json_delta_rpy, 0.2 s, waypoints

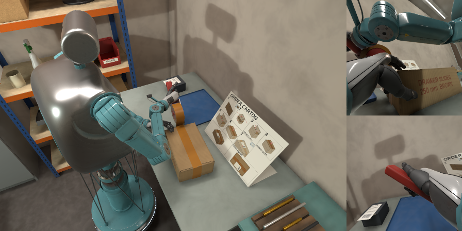R 517 54 979, 58 73 -36, 80 -46 38, 0, tips 65 97 77, 22 40 75, 5 42 70. L 337 -119 863, 11 -93 -35, -58 23 -78, 75, tips 15 -2 124, 22 -91 125, 4 -92 125. Base. Camera -110 -788 1795, 43 58 -70, 79 -61 -2

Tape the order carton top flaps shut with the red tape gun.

{"right": {"position": {"x": -8.4, "y": -25.3, "z": 27.5}, "rotation": {"roll": 7.1, "pitch": -3.0, "yaw": -0.2}, "thumb": {"thumb_x": -0.9, "thumb_y": -1.7, "thumb_z": 2.4}, "index": {"index_x": 0.5, "index_y": 0.2, "index_z": -7.2}, "middle": {"middle_x": 0.2, "middle_y": 2.5, "middle_z": -8.1}}, "left": {"position": {"x": -0.7, "y": 0.4, "z": -6.0}, "rotation": {"roll": 0.9, "pitch": 1.2, "yaw": 0.1}, "grip": 0.63, "thumb": {"thumb_x": 0.1, "thumb_y": -0.2, "thumb_z": -0.4}, "index": {"index_x": 0.0, "index_y": -0.2, "index_z": 0.0}, "middle": {"middle_x": -1.3, "middle_y": 12.3, "middle_z": -0.9}}, "base": {"forward": -0.1, "left": 0.0, "turn_left": 0.0}}
